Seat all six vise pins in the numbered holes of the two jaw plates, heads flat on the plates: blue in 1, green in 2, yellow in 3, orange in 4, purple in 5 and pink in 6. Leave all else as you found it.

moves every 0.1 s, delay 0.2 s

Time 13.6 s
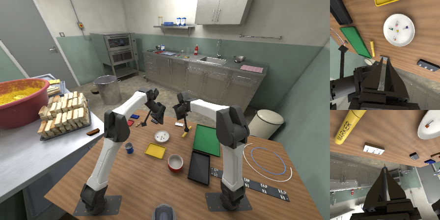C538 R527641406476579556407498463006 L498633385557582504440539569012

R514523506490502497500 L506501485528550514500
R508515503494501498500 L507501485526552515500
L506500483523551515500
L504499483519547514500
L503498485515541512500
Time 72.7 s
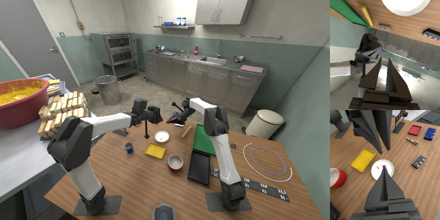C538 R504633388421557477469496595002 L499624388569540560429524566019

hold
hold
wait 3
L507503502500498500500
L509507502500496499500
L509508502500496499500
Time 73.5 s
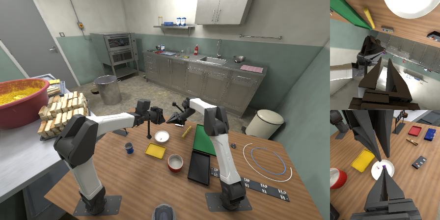C538 R504633388421557477470496595002 L502626388570541558430524567019

L507508502
L505511500498499501500
L504514499
hold
L502507500
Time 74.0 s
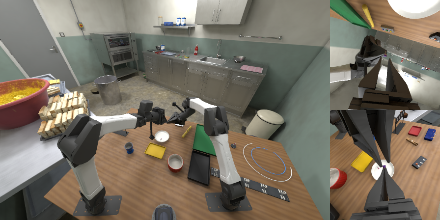C538 R504633388421557477470496595002 L505628388568540561428525565019

L501504500499500500500
hold
hold
L502505499499500500481
hold
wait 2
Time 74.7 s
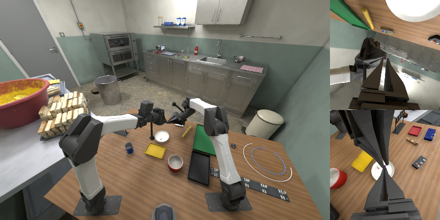C538 R504633388421557477470496595002 L505629388568541561428525565006

hold
L501505500
hold
hold
R500506500498500501510
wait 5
R505498500503500501500
R510492501508498500500
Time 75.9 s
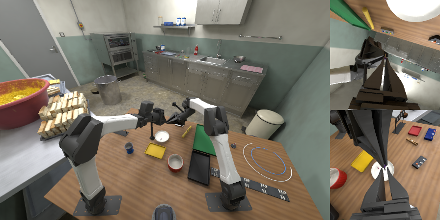C538 R504633388421557477470496595012 L505629388568541561428525565006

R514490500520492500500
R515488501533485500500 L500505501
R511486501544476500500 L497504505499498502500
R506485501551469499500 L493504511498496503500
R503486500553465498500 L486510522495493507500
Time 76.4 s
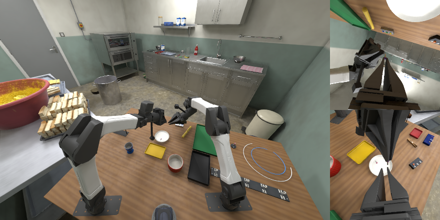C538 R509634388424563483453466582012 L504629389568541561427525564006

R499490496551462497500 L478516534493490511500
R494492492548460495500 L470521543491487514500
R492493491546458495500 L465524547490486516500
R492492491544456494500 L464528547490486516500
R492492492543455494500 L465531546490487516500
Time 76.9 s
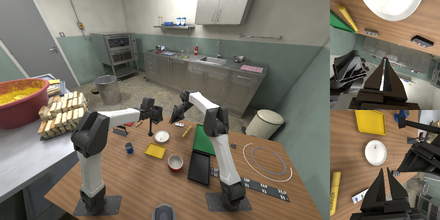C538 R509633386434574493425434508012 L496635401552556564416519551006

R491492491541453493500 L468534539490490515500
R490492490539452493500 L472534532491492513500
R490494488536450492500 L479531521493495509500
R490497486533449490500 L487525512495497506500
R490499485530448489500 L493516505496498503500
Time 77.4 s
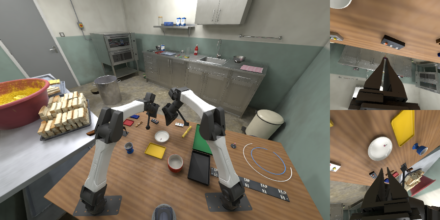C538 R504633382445584498450465421012 L483647419528573562406506535006

R490500485527447489500
R491500485525446489500 L496505503
R492499485523446488500
R493498485520450489500
R494498487517456490500
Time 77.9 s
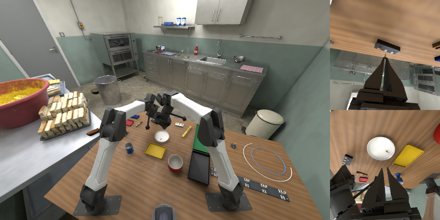C538 R499635376463593498530510405012 L481651421525576560406504533006

R496497489512467493500
R497496493508479496500
R497495496505489498500
R499495498
hold
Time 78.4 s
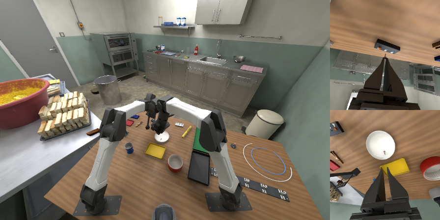C538 R497636372476597499577518438012 L481651421525576560406504533006

hold
L497509501499501502500
L498511500499502503500
L498512500499502503500
L497511500499502502500
L498510500
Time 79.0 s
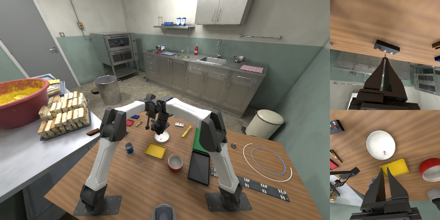C538 R496636371477597499578518440012 L481652421525576560406503535006

hold
L499510499498500501500
hold
hold
hold
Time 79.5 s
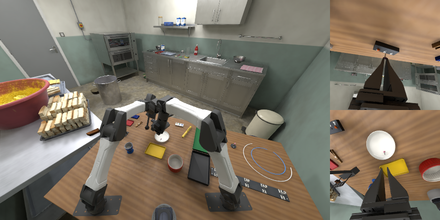C538 R496636371477597499578518440012 L481653421525577559407502536006

hold
L498514497497500502500
L497520495495500502500
L496524493494500503500
L498523491494500503500
L495524492
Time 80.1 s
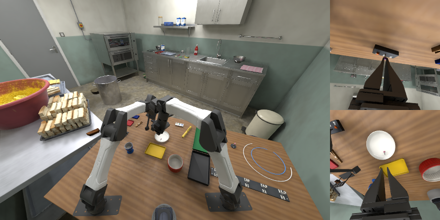C538 R496636371477597499578518440012 L481655420524578558407502536006

L495524493
L497525493
hold
L498525494
hold
L496525494
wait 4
L499505498498500501510
L501495501501500500500
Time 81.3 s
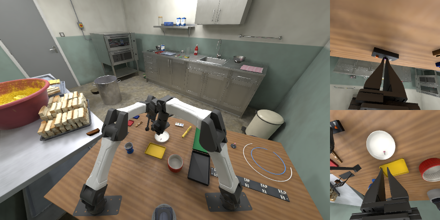C538 R496636371477597499578518440012 L481657420523579557407502536006

L502493501501500500500
hold
hold
hold
L500486501502500499500
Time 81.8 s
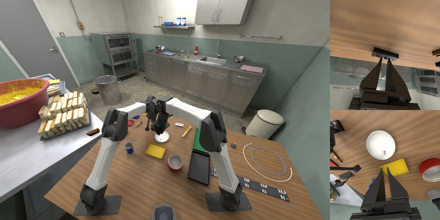C538 R496636371477597499578518440012 L481657420523579557407502536016

R500496499501499501500 L498479498503500498500
R498502500500499500500 L495469491505499498500
R495511500498499498500 L488461485507499497503
R492525501496499496500 L479457479509498495500
R490539502493498493500 L471458475510497494500
R490547501492498492500 L464463470511496494500
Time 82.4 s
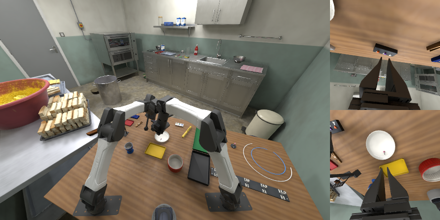C538 R496638371478598498578517440012 L478648416525575561406502535019

R491545500492498492500 L462469467511495494500
R494534499494498494500 L462473464512495494500
R496522500496499496500 L462475463513495495500
R498513499 L461476462515495495500
L461477463516495495500
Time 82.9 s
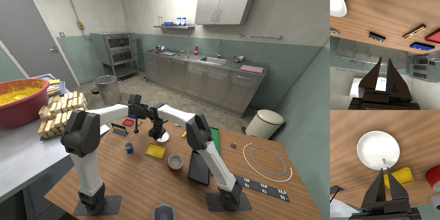C538 R493654372488599488580503440012 L463634404526563573405504530019

L462480465516495495500
L466484469515495496500
L475490475511496497500
L484494482508497499500
L492497490
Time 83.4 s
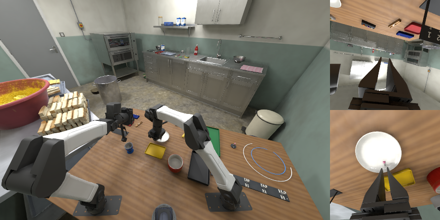C538 R492656372489599488580502440012 L446624388522541588403505522019

hold
hold
hold
R499512498498498499500
R499518496496496498500
R499521495496495498500
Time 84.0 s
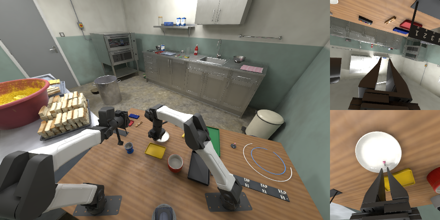C538 R492656372489599487580502440012 L442623384520536591402505520019

R500519495496496498500
hold
hold
hold
hold
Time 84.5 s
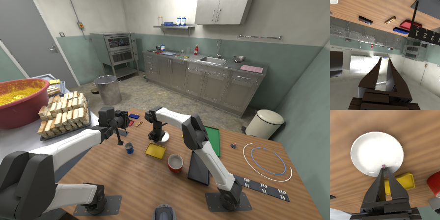C538 R492660372491598484583499444012 L442623384520536591402505520019

hold
R499503498499499500488
R499497500501500501500
R499496500
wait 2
R499488501502502502500
R499479503502507504500
R498471504501517507500
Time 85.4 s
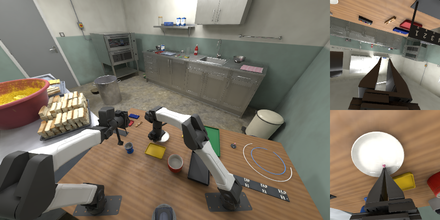C538 R493659372490598485582500443002 L442623384520536591402505520019

R498467506499528510500
R498464510495540512500
R497465513492548513500 L499498499
R496466513488552513500 L506498500501502500500
R497471512483553512500 L515498501501504500500
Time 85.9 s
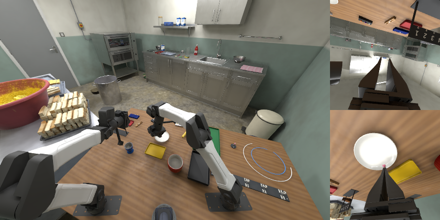C538 R493651374475596487553502415002 L442623384520536591402505520019

R497476512479553511500 L530496501500508500500
R499484512475551510500 L546495502500512500500
R501492510471550508500 L559495504500515499500
R502496509467548507500 L565496504499516499500
R501496510465547507500 L569496503499517500500
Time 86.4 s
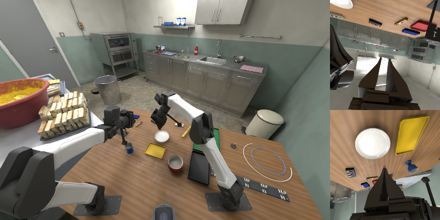C538 R492638380448585492466471411002 L457623384533536587406506533019

R501494511463545506500 L570496502499516500500
R500493511461544505500 L565500502499514500500
R500494511459542504500 L555504502498512501500
R501495509457540503500 L540507504497508501500
R501497508455538502500 L526507504497505501500
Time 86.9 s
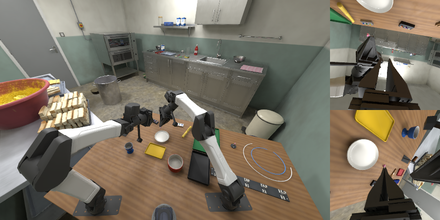C538 R492635384434574488428433484002 L486623385552538576416506554019

R501500506452536500500 L515506503498503501500
R502500505451534499500
R501498506455530499500
R502498505460525498500
R501494504471518499500
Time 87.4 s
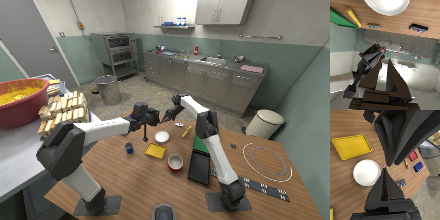C538 R493633386425563479440450563002 L492624386555540573418507557019

R501492503482511500500
R501493501490506501500
hold
hold
R501494500
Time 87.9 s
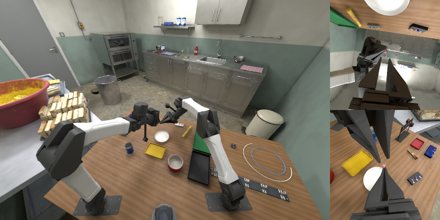C538 R493633387422557474456480588002 L492624386555540573418507557019

hold
hold
hold
L504507501498500500500
L504513503497499499500
L504515503496499499500
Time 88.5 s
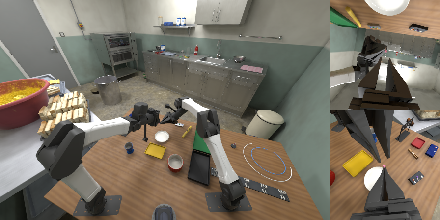C538 R493633387422557474456480588002 L492625386555540573418507557019

L504513503497499498500
hold
L503505501
hold
hold
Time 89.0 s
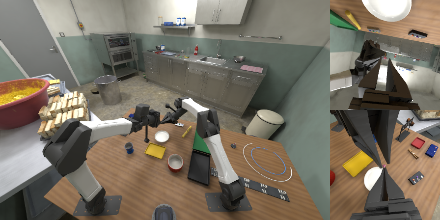C538 R493633387422557474456480588002 L493629387554542573418510556019

hold
L501505499499500500481
hold
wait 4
R501492500501501501510
hold
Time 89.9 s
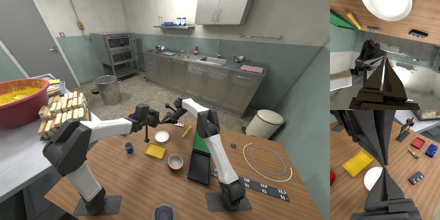C538 R493633387422557474456480588002 L493629387554542573418510556006

R501493501
hold
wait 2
R506491501501502501500
R511490502501503500500
R518487504500505500500
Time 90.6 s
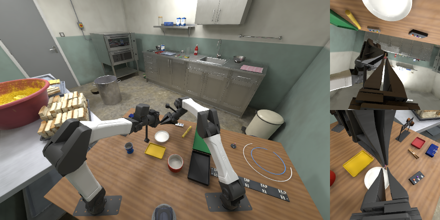C538 R493633387422557474457481588012 L493629387554542573418510556006

R520485506500505501533 L500505501
R511487502501503501500 L499505505498499501500
R498490497501499502500 L497504510497498502500
R495492496 L493506520494496504500
L487509531492493506500
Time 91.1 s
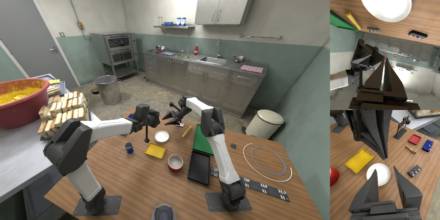C538 R498631388421557477461482590045 L493630387554543573417510555006

L482514540489491507500
L478518544488490508500
L478522544487491508500
L479525543487491508500
L479527541487491508500
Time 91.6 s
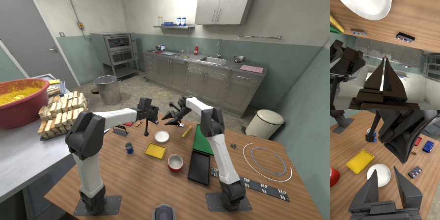C538 R498631388421556476460482590045 L487635402541558570411509544006

L479528539488492508500
L480530534490493506500
L482530527491495505500
L487527517493496504500
L491522511495497503500
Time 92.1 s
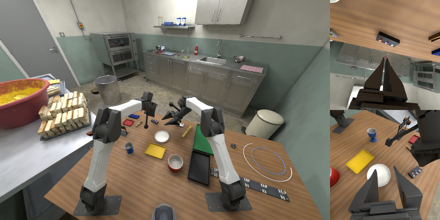C538 R498631388421556476460482590045 L479646420527573563406507533006

L494515505
L496509503498499502500
hold
hold
L497506501
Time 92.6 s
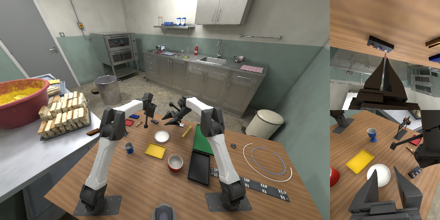C538 R498631388421556476460482590045 L477651424523577560405506530006

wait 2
L497508500
L497510500498499502500
L496512500
L496512500498499502500
hold
L497509500
hold
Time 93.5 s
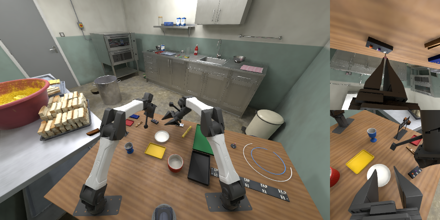C538 R498631388421556476460482590045 L476652424522577559405505529006

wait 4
L499503500500501502500
L500499501501502502500
L498499501
L499499501
hold
hold
L499498501
hold
hold
L498507498498500501500
L497516496496500502500
L498523493494500502500
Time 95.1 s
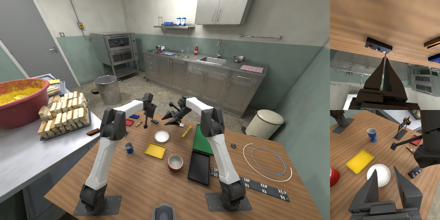C538 R498631388421556476460482590045 L476652424523577559405504531006

L496527492493500503500
L497524493
L496524494
L498524495
L497524496
L498524496
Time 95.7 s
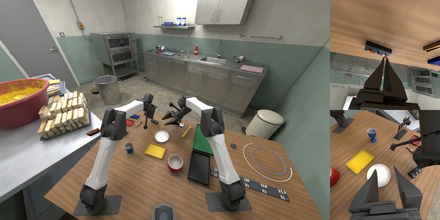C538 R498631388421556476460482590045 L476655423522578558405504531006

L498524495494500502500
hold
hold
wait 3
L499504498499500501510
L500495500501500500500
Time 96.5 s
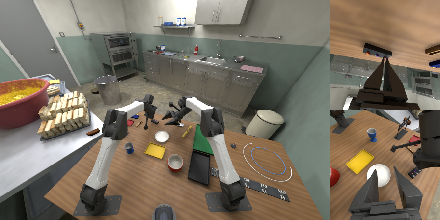C538 R498631388421556476460482590045 L476657424522579557405504531006

L498493501501500499500
L499494500
hold
L500494500501500500500
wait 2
L500486500502500499500
L501477499503500499500
L498466495503500499500
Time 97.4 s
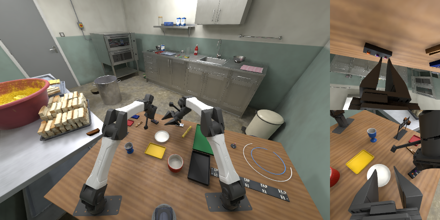C538 R498631388421556476460482590045 L477656424522579557405504531016

L495457488502500499529
L494454480500500500500
L493458474498500501500
L491469476497500501500
L492480481497500501500
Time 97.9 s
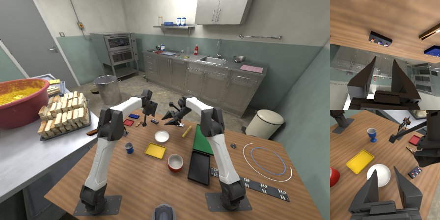C538 R498631388421556476460482590045 L475643420523578559405504531045

L496489487497500501500
hold
hold
hold
hold
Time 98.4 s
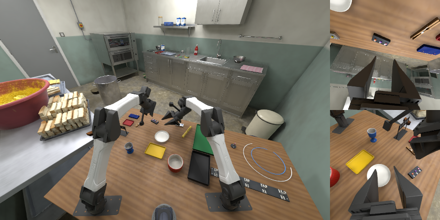C538 R498631388421556476460482590045 L473638414521581555405504531045

hold
hold
hold
hold
hold
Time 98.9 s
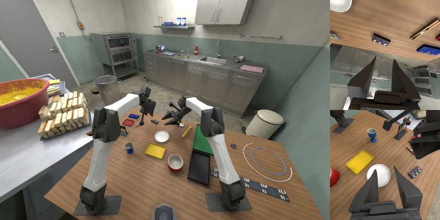C538 R498631388421556476460482590045 L473638414521581555405504531045

hold
hold
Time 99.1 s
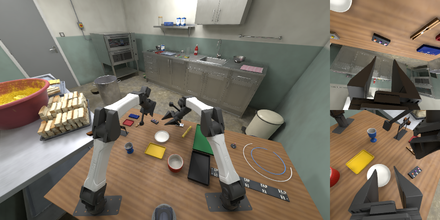C538 R498631388421556476460482590045 L473638414521581555405504531045

hold
hold
hold
hold
hold
hold
hold
hold
L500492499
hold
hold
L500492499
done
